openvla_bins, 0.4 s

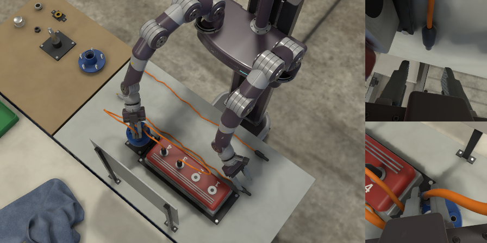R -200 59 1816, 9 91 40, -99 11 -4, 16. L 270 269 1818, 49 79 37, 70 -61 37, 52. Base. Camera 1852, -1 -41 -91

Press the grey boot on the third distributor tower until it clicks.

128 127 128 129 128 128 85 128 128 128 128 128 128 142 128 128 128
